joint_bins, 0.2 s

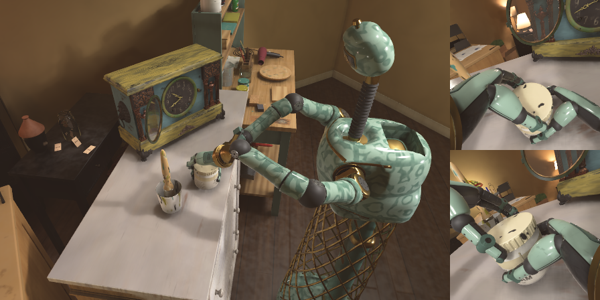R joints 126 -18 28 66 -43 16 103, 531 173 28, 8 94 -34, 100 -9 0, 69, tips 13 -3 105, 18 78 107, 3 79 107. L joints 130 43 66 74 112 55 -132, 528 170 77, 10 -49 -87, -99 -16 -3, 72, tips 13 4 105, 18 -81 105, 4 -81 105. Torso joints 837. Camera 350 907 760, 12 -76 -64, -99 -15 0

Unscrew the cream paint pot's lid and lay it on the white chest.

127 129 128 128 127 128 128 171 128 128 128 128 128 128 128 128 128 159 107 93 161 79 135 253 181 128 128 128 128 128 128 128 128 128 128
